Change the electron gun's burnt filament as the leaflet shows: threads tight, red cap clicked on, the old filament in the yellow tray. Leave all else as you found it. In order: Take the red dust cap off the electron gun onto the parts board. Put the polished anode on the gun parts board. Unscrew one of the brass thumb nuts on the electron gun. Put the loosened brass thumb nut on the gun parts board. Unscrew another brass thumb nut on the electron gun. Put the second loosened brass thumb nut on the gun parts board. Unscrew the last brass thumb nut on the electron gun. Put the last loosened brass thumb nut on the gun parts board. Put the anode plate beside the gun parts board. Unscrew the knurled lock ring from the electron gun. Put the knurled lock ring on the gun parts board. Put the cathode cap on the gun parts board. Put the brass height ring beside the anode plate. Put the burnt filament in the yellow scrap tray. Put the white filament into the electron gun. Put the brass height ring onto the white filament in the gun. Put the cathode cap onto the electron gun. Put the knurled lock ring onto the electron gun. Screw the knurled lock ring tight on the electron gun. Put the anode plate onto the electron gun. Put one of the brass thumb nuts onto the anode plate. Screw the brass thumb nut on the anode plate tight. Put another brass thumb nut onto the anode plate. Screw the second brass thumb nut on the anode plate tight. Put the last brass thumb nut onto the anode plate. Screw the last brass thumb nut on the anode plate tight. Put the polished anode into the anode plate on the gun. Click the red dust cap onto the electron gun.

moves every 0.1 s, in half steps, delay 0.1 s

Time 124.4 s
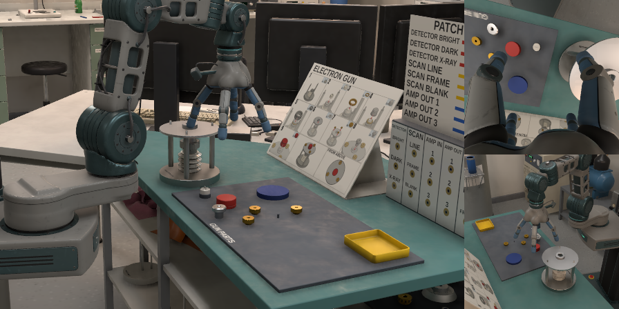C517 R494616686501600499517500599160t500407657i593500657m500594657r406500658e444542634

R419500584500516502500
R429502575500516502500
R441500561502516500500
R461498540502512500500
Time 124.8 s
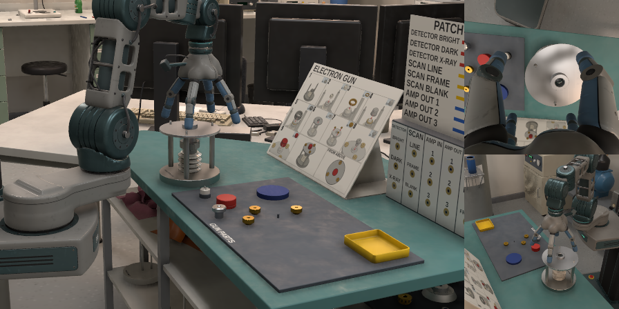C517 R477616703500600499529501596160t500407657i593500657m500594657r406500658e438543643

R481500517
hold
hold
hold
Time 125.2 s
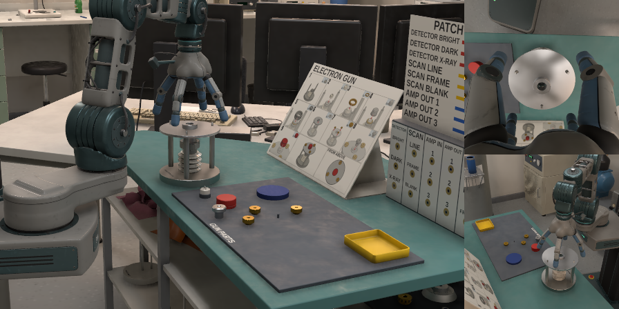C517 R472616709500600500534500594160t500407657i593500657m500594657r406500658e437543646

R500518500
R502534500
R502542500
R500540500
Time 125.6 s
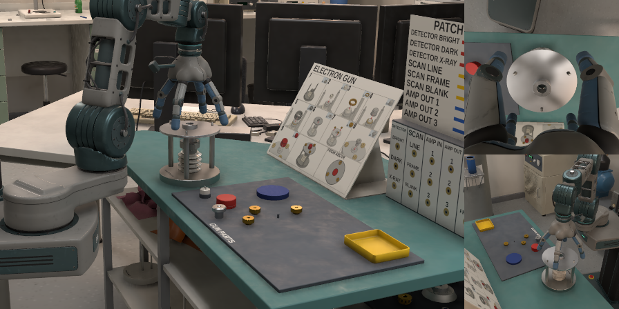C517 R472619709500600500534500594160t500407657i593500657m500594657r406500658e437543647

R498530500
R500518498
R500508498
hold
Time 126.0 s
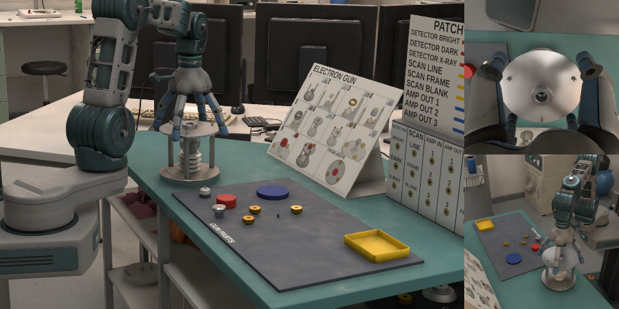C517 R472626709500600500534500594160t500407657i593500657m500594657r406500658e438544648

R500500500
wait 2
Rt500512500i488500500m500488500r512500500
hold
Rt500510500i489500500m500489500
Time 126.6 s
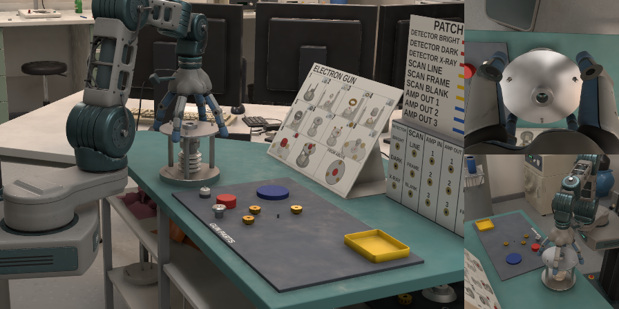C517 R472626709500600500534500594160t500409658i592500658m500592658r408500658e438544648

Rt500504502i493500503m500493503r504500502
Rt500517505i472500507m500472507r525500507
Rt500531505i452500505m500451505r546500506
Rt500535503i445500501m500445502r553500502
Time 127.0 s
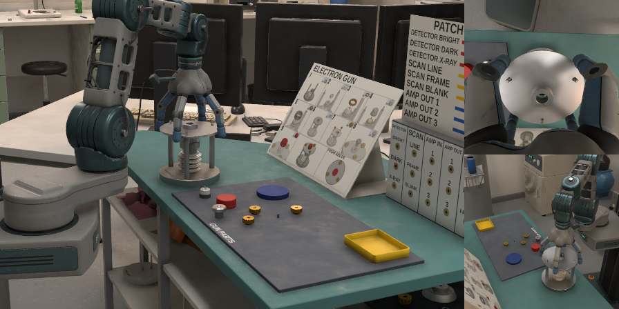C517 R472626709500600500534500594153t500415658i586500658m500587658r414500659e438544648

R500498500m500445501
R500492500
R500476500e492498501
R500456500
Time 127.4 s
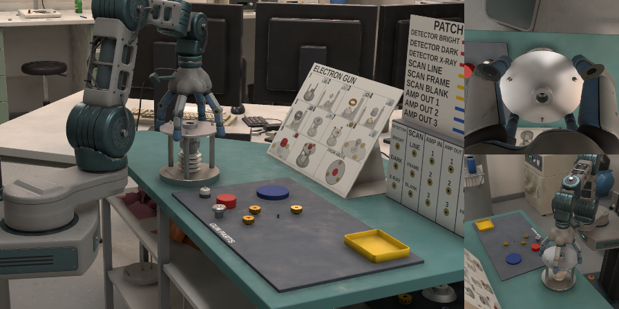C517 R472625709500600500534500594150t500416658i585500659m500586659r415500659e438544647

R514450490
R542456468
R571472449
R589486438
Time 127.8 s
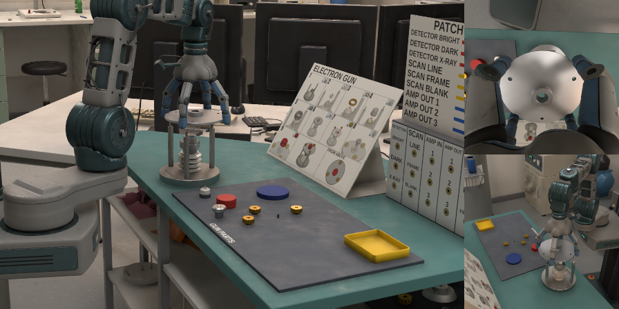C517 R478616705500600500534500594150t500416658i585500659m500586659r415500659e437543645

R596498433
R598500431
R597506429
R595514430
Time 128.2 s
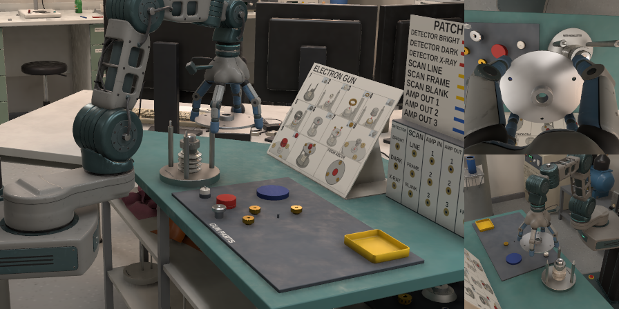C517 R498616691500600500534500594150t500416658i585500659m500586659r415500659e446544640

R587534437
R578560446
R564582456
R553596462
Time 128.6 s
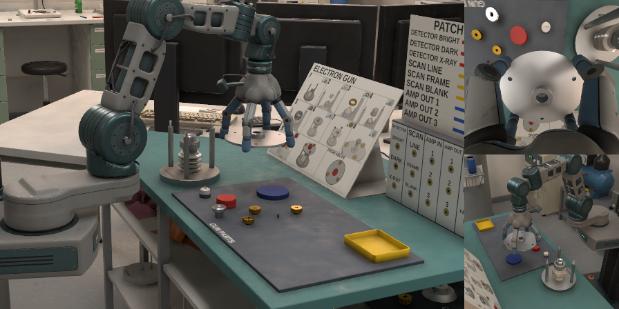C517 R516626678499600500534500594150t500416658i585500659m500586659r415500659e457546637

R539596470
R526590480
R514576490
R505562497
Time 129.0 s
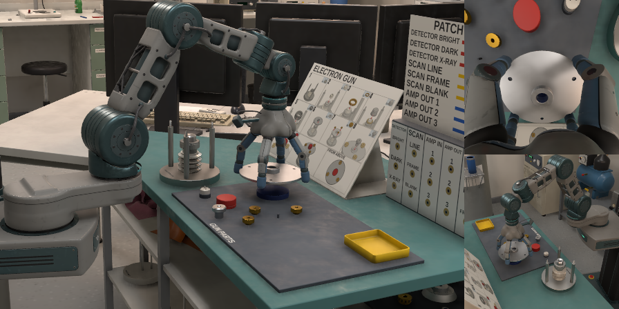C517 R524646673499600500533500594150t500416658i585500659m500586659r415500659e467551637

R500542500
R498522502
R498508502
hold
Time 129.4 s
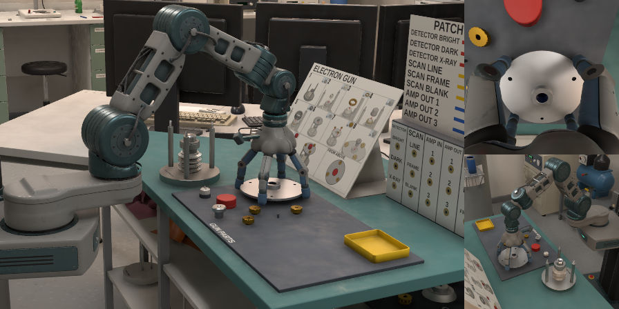C517 R524654673500600500534500594150t500416658i585500659m500586659r415500659e470554639

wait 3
R498500500t500517503i473501504m501472504r526501504
Rt500499500i501500500m500499500r501500500
Rt500498500i502500500m500502500r498500500
Rt500496500i504500500m500504500r497500500
Rt500493500i504500500m500504500r497500500
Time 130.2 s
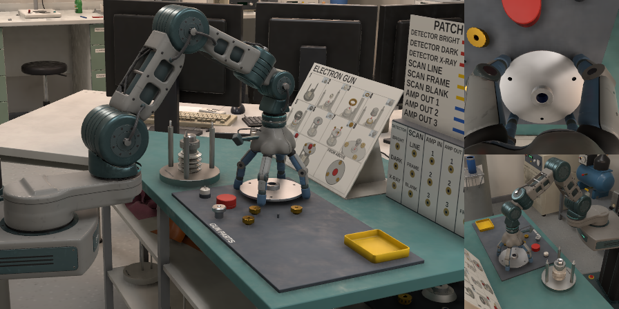C517 R524654673500600500534500594156t500414658i588500658m500588658r412500659e470553639

Rt500493500i505500500m500504500r496500500
Rr496500499
Rt500499500
R500496498
R500486498
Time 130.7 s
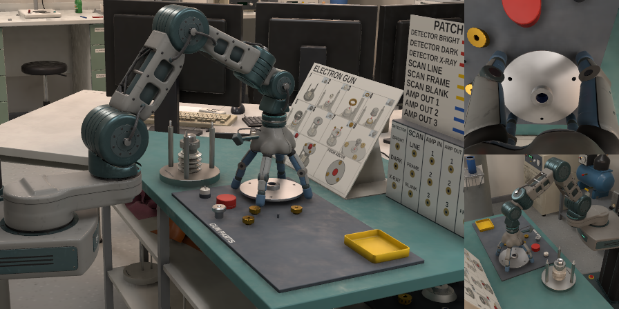C517 R524654673500600500534500594160t500406658i594500658m500593658r408500658e470554639

R500474500
R502462500
R500458500
R500458500
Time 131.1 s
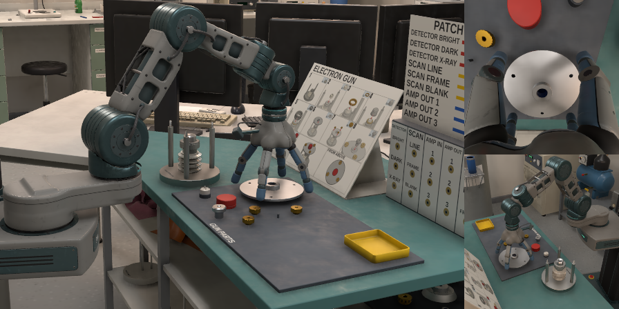C517 R524649673500600500534500594160t500407658i594500658m500593658r407500658e469552638

R500468500
R500484500r499500500
hold
hold
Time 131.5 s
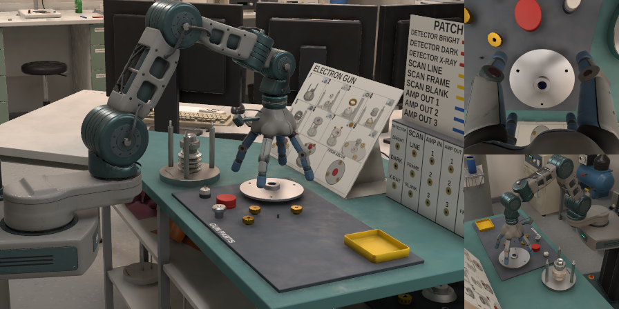C517 R524642673500600500534500594160t500407658i594500658m500593658r407500658e467551637

R500500500i500500499
R500500500500498500500i505500497r495500497
Ri513500493r487500493
Ri520500489r481500489
Ri524500485r476500484
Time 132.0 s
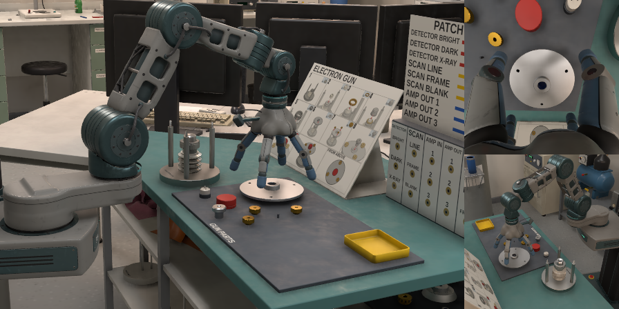C517 R524642673500600500533500594160t500407658i601500654m500593658r399500654e467551637

Ri517500488r481500486
Ri513500490r487500490
hold
hold
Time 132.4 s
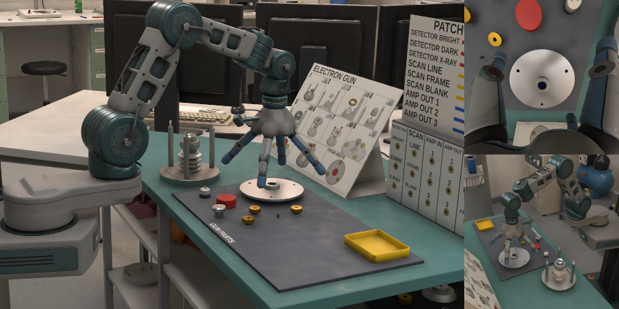C517 R524642673500600500533500594160t500407658i622500640m500593658r377500639e467551637

R498486502500508500500t500506500m500494500
R493470505500516500500t500512500m500488500
R489450508500518500500
R484434512500518500500t500510499m500490499
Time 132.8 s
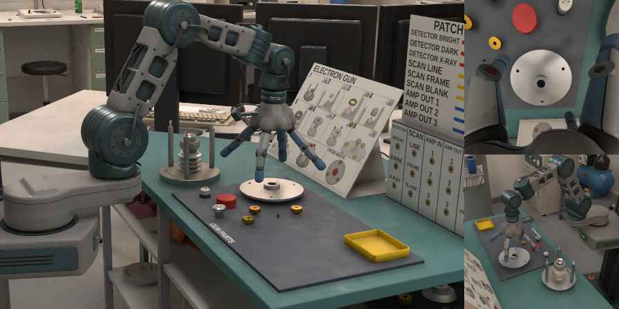C517 R523638673500600500540500592151t500415658i624500638m500585658r376500638e466550637

R477416518500516500500t500510499m500490499
R464408524500516500500t500511499m500490499
R441424541500518502500t500512500m500489500
R420448556500518502500t500513500m500488500
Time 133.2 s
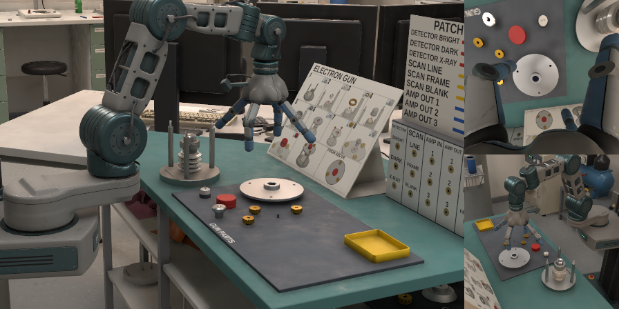C517 R517621677501600501551499586126t500428657i624500638m500573657r376500638e459547636

R406476568498516502500t500513500m500488500
R401492571500516500500t500512500m500488500
R401500571500518500500t500512500m500488500
R402500569500518502500t500512500m500488500
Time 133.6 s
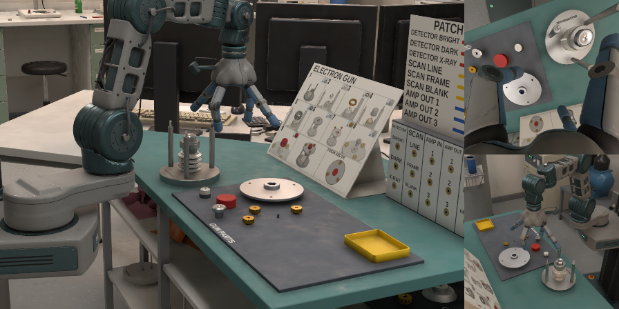C517 R497616691501600500562499578097t500444657i624500638m500560658r376500638e447544640

R406500566500516502500t500512500m500488500
R413500561500516502500t500512500m500488500
R427500551500516500500t500505500m500488500
R443500539500516500500t500504500m500495500e468498521
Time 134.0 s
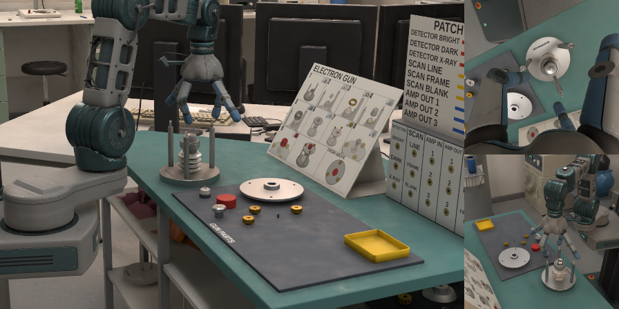C517 R478616705500600500572500570069t500458657i624500638m500546658r376500638e438543645

R468500521502510500500t500502500m500495500
Rt500507499i499500501m500491498r501500501
Rt500501500i499500500m500497500r500500499
Rt500507498i498500501m500489497r501500501
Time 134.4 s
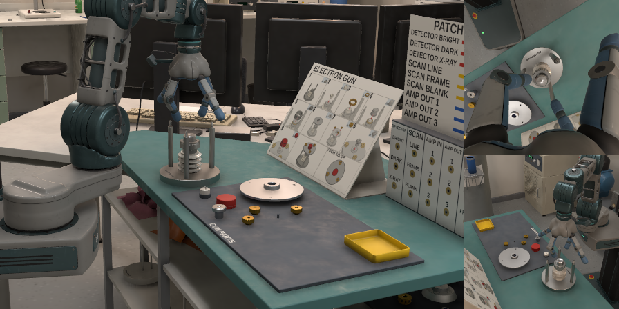C517 R472616709500600500576500565056t500463657i624500638m500538657r376500638e434543648

Rt500498501i501500499m500502501r499500499
R500508500i501500499
R500526500t500496501
R500544500
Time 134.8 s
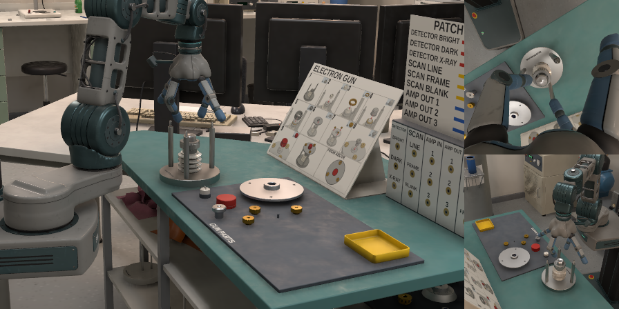C517 R472617709500600500576499565056t500462658i624500638m500537657r376500638e434543648

R500560500
R500562500
R500554500
R500538500500500500500
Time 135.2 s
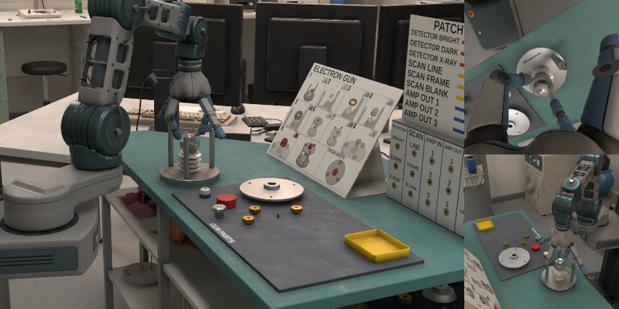C517 R472630709500600500576500565058t500461657i624500638m500539658r375500638e435543650

R500522500
R500512498
hold
hold
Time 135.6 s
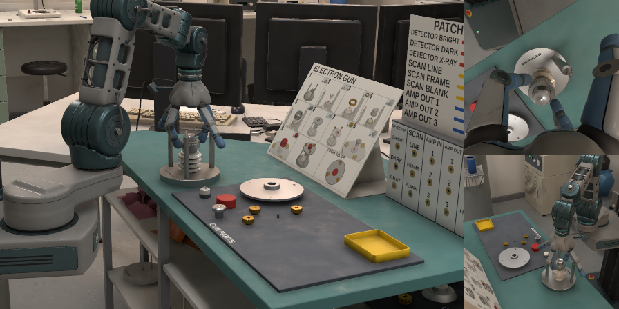C517 R472634709500600500576500565058t500461657i624500638m500539658r375500638e436544651

hold
Rt500512500m500488500
Rt500505499i499500501m500491498r501500501
Rt500513495i497500503m500478492r504500504
R500500500500498500500t500520490i495500505m500469484r507500506
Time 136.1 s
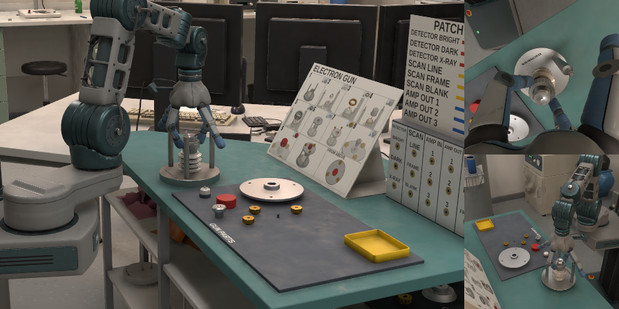C517 R472634709500600500576500565047t500467657i623500638m500533658r376500638e436544651

R500498500500494500500t500522490i493500505m500467483r507500506
R500498500500486500500i493500505r507500506
R500498500500470500500i493500505r507500505
R500498500500452500500i493500505r507500505
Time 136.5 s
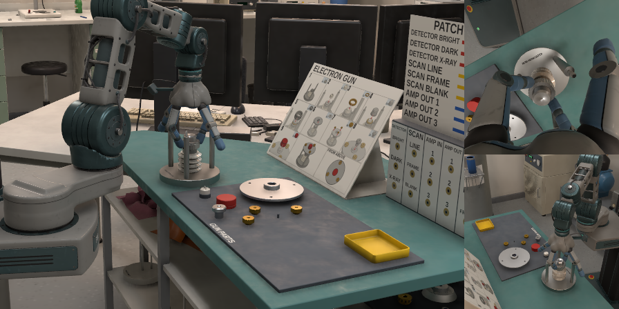C517 R472634709500600500571500571044t500468656i616500644m500531657r384500645e437544651

R500498500500440500500i493500505r507500505
R500498500500438500500i493500505r507500505
R500498500500460500500i493500504r507500505
R500498500500484500500i493500504r504500503
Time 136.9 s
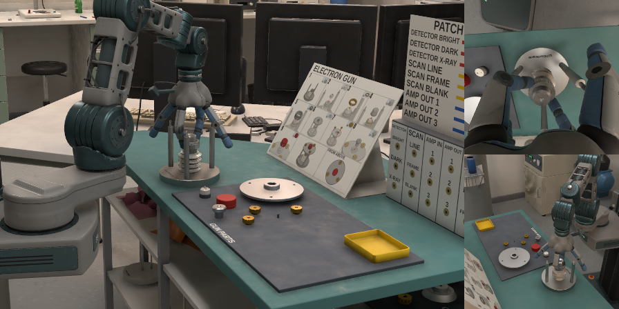C517 R472634709500600500538500593044t500468656i608500650m500531657r392500651e438544650

Ri492500504r501500500
Rr497500498
Ri494500503
Rt500511496i499500501m500483493r499500499
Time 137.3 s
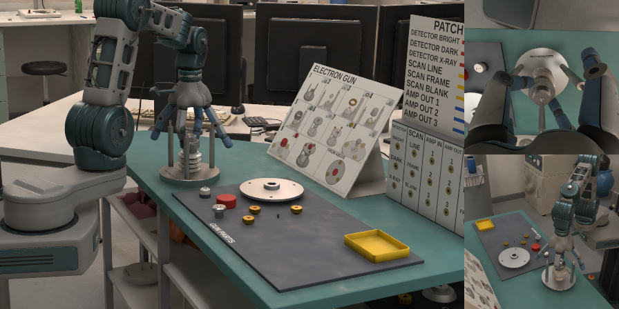C517 R472634709500600500535500594044t500468656i600500654m500531657r392500651e438544650

Rt500501500i503500498m500501500r502500501
R500498500500504500500t500498500i504500498m500502500
R500498500500510500500t500496500m500504500
R500498500500522500500t500489500i507500496m500511500r495500497
R498500498500538500500t500474500i514500492m500524500r489500492
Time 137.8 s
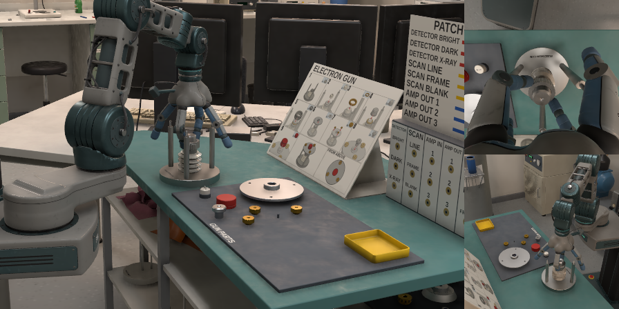C517 R472634709500600500538500593049t500465656i602500653m500534657r394500652e438544650

R495500493500538500500t500466501i516500489m500533500r488500492
R490502486500520500500t500464501i514500490m500537500r488500491
R487502480t500478500i509500492r491500492
R485502477r494500495
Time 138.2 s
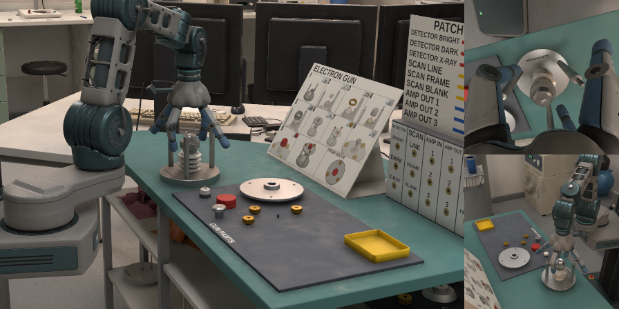C517 R471634708500600500557500582114t500431658i618500644m500564658r383500644e437544649

R485502477i503500497r496500496
R483502477t500499500i502500498
R483502477
R485502477
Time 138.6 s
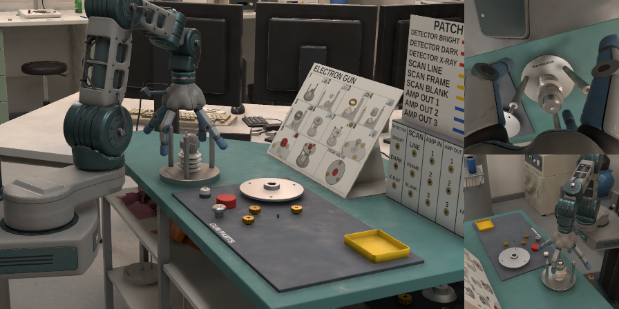C517 R468635703500600500557500582139t500421657i623500639m500579657r377500639e434542645

R485502479
R485502479
R482502485
R476500496m500496501
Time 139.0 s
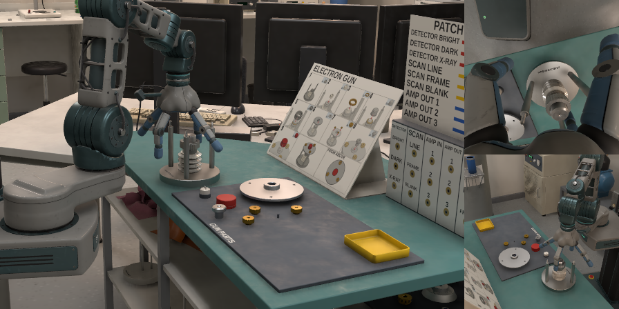C517 R465635699501600500557499582144t500420657i624500638m500583656r376500638e432541641

R469500503m500491502
R467500503m500488503
R468500497m500486503
R471500489m500485504
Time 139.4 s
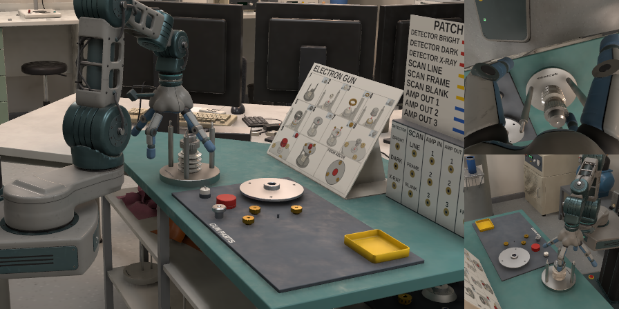C517 R460635699501600500557499582149t500420657i624500638m500588655r376500638e429541640

R474500484m500484504
R479500478m500483503
R486502475m500485503
R490502472
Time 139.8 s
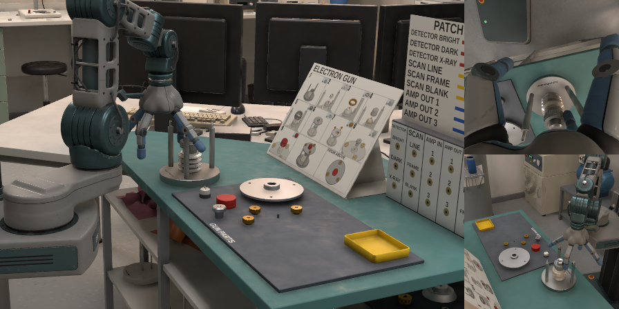C517 R454635697501600501556499583140t500420657i624500638m500579658r376500638e426540637

R497500471
R501498472m500501500
R506498475m500508498
R512500474m500510498
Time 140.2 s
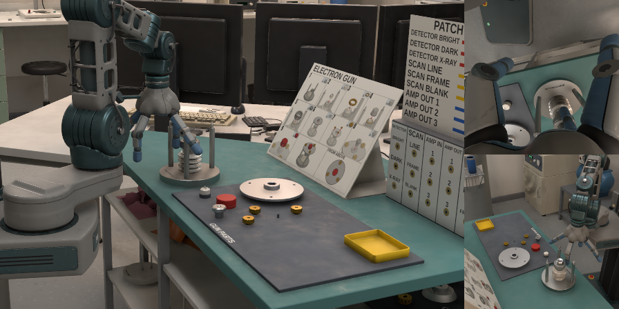C517 R453635691500600500557499582130t500420657i624500638m500569660r376500638e425540631

R518500477
R522500479m500506499
R527500484m500506499
R530500489m500506499
